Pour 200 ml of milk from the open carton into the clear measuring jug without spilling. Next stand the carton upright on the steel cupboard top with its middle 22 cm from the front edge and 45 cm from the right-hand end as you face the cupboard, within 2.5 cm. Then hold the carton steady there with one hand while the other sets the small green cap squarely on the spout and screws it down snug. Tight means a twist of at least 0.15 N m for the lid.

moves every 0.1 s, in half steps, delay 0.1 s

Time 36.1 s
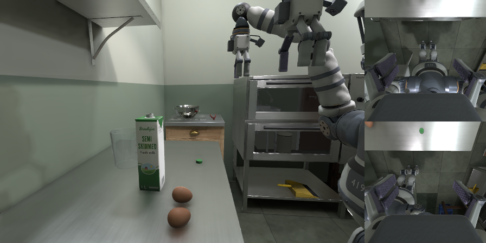C510 R556492439500600500511500599120e610469417 L564492360500600500511500599120e597469312

hold
R500502500
R499508502499502497500
R497518503498504495500e497500514
R494532506497504490500e498502525
R492542506498504489500e497500537
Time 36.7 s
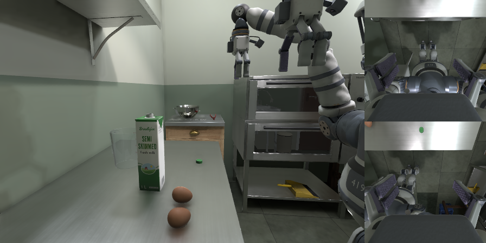C510 R555494440501600499512501599120e609469418 L564492360500600500511500599120e597469312

R492548504498504487500e501504539
R490552499498504489500e500504547
R487554493501502490500e501508551
R484546490503500497500e503506556
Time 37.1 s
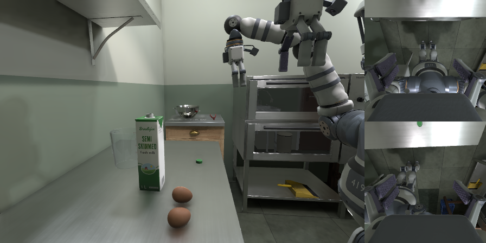C510 R554503440510599498515501599120e609469425 L564493360500600500511500599120e597469312

R483536483506496502500e506510555
R480522478507494511500e512510557
R475512474506494519500e511514559
R474498472505494527500e515514558
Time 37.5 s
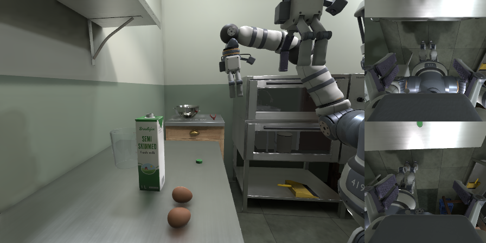C510 R550511437510599502514497599120e610471436 L564492360500600500511500599120e597469312

R474482472501496532500e515514554
R478472473501496534500e519512547
R480468478499498532500e515514541
R484472484497498527500e510512533
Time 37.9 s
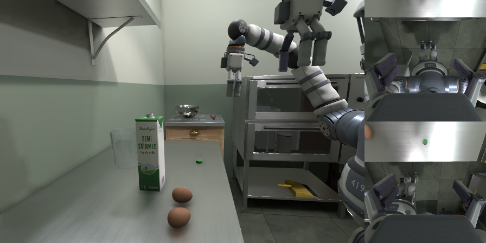C510 R545508432490599505512496599120e613474446 L564492360500600500511500599120e597469312

R487476489497500520500e508510524
R494482492497500514500e507506515
hold
hold
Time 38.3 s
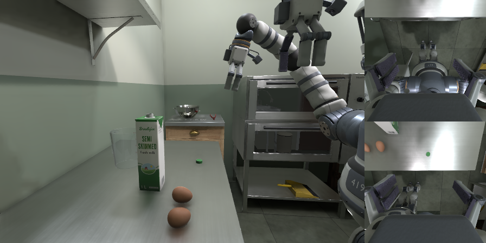C510 R543503429475597504512499599120e614475451 L564492360500600500511500599120e597469312

hold
hold
R482516485500500511500
R460534469503500522500e491514518
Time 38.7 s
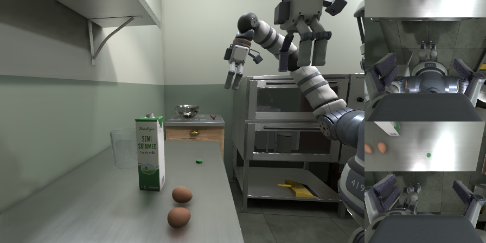C510 R543503429474597503511500599120e614476451 L564492360500600500511500599120e597469312

R444550455505500534500e481526529
R435556450505500540500e474532531
R432558446504500542500e475524517
R431558444504500544500e478512501
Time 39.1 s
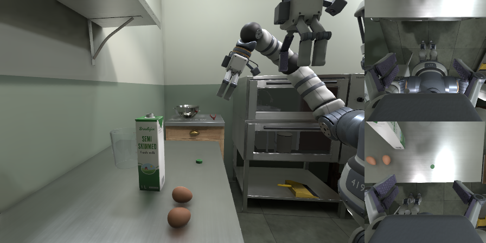C510 R533512422456590507512499599120e612479455 L564492360500600500511500599120e597469312

R431558442504500544500e476504485
R431556442504500544500e473500475
R431560442504500542500
R431558444504498542500
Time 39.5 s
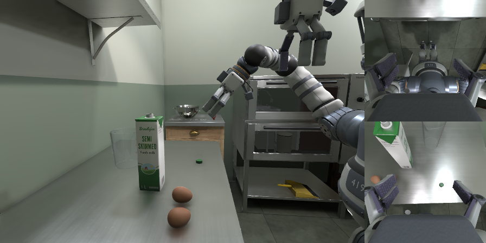C510 R520523411433574510514499599120e606481453 L564493360500600500511500599120e597469312

R433556443504498542500
R433558443504498542500e434520441
R433558443506498544500e425534435 Le498500499
R435558445506498542500e424544427
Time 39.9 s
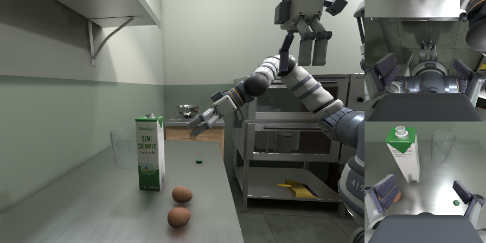C510 R506534400416553513515499599120e596482441 L564492360500600500511500599120e597469312

R442548448505498540500
R454542456504498531500
R471528473502498520500
hold
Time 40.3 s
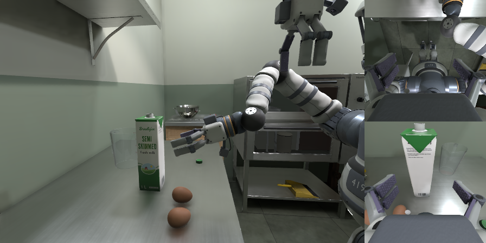C510 R495544390406530514515499599120e583491428 L564492360500600500511500599120e597469312

hold
hold
hold
hold
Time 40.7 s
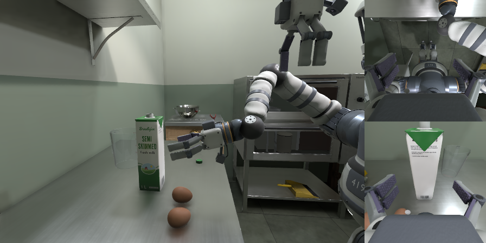C510 R494545389404526514514500599120e581492427 L564492360500600500511500599120e597469312

R478500503500500500493
R456500504500500500485
R440502507
R442502507500500500480
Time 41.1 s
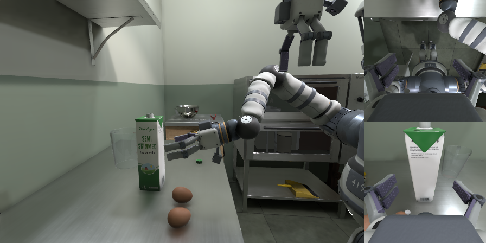C510 R489545389404526514514500599120e580494426 L564492360500600500511500599120e597469312

R449498505
R458498504
R476500502
hold
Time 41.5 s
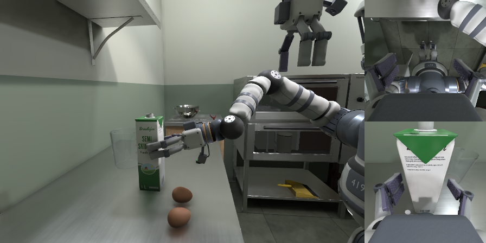C510 R479545391405526514514500599100e577498424 L564492360500600500511500599120e597469312

R498500499
R500498500499500502464
hold
R500500500
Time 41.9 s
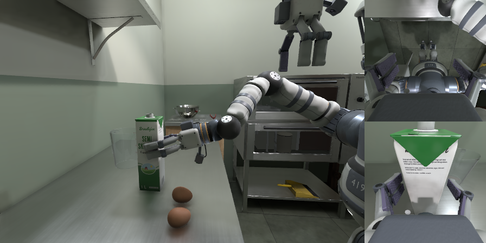C510 R478545391404526514514500599100e577499424 L564492360500600500511500599120e597469312

hold
hold
hold
R500496500
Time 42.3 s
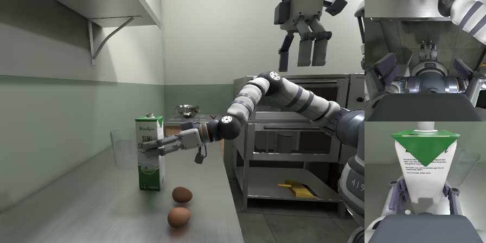C510 R478545391404525514514500599066e577499424 L564492360500600500511500599120e597469312

R500476500501500498496
R500450500
R500424500
R502420501499500504500
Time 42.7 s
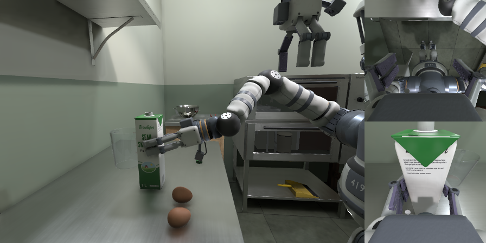C510 R478542391405527514514499599066e578497424 L563493360500600500511500599120e597469312

R500448500
hold
R500496500
hold
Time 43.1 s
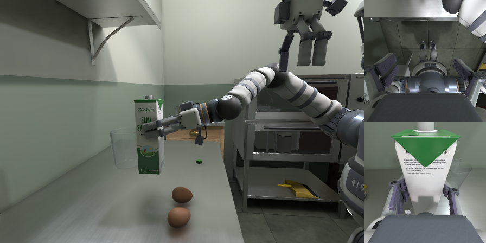C510 R478531391405527514514500599066e581492424 L564492360500600500511500599120e597469312

hold
hold
hold
R481502506493498502500
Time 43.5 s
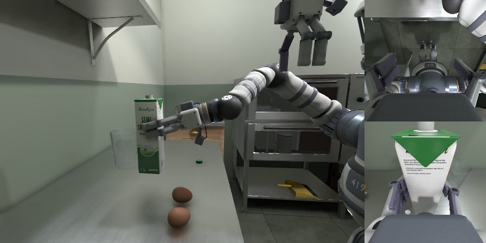C510 R478531391404526514514500599066e581492424 L564492360500600500511500599120e597469312

R460502511484494503500
R438502519476492502500
R429502520473490503500
R419502525469490504500
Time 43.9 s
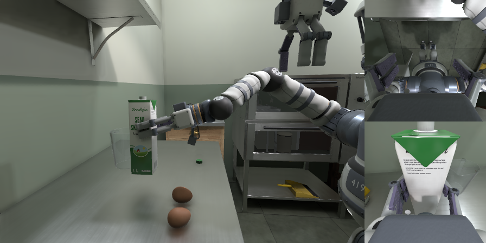C510 R471532393404527508511510599066e578497426 L564492360500600500511500599120e597469312

R412506526465490504500
R416508528463490502500
R426508523465490503500
R447506519465492504500e474578478
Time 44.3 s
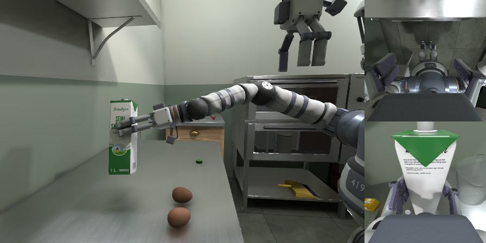C510 R454534397404526495504532595066e572510426 L564492360500600500511500599120e597469312

R467510516460496505500e482568491
R483518517456500504500e489548507
R493520514456500504500e496530518
R499516510457500502500e498522523
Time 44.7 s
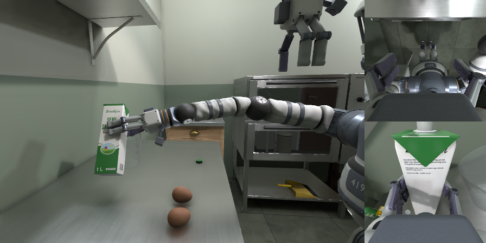C510 R446537401404522485500555583066e568522424 L564492360500600500511500599120e597469312

R502510505458500500500e498522523
R503500503458500500500e499522521
R502494501458500500500
R500488500460500501500
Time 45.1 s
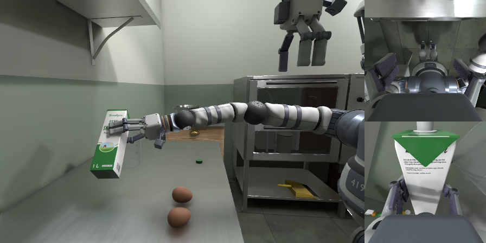C510 R446539403403517480500576565066e568526428 L564492360500600500511500599120e597469312

R499484497461500501500
R501484496466500501500
R502484494470500502500
R500488494476500502500
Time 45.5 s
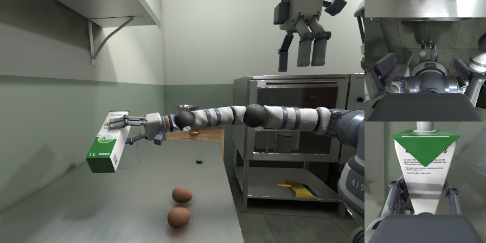C510 R446537402404512476500590543066e568529430 L564492360500600500511500599120e597469312

R499490496482500502500
R501492496489500502500
R501494498493500502500
hold
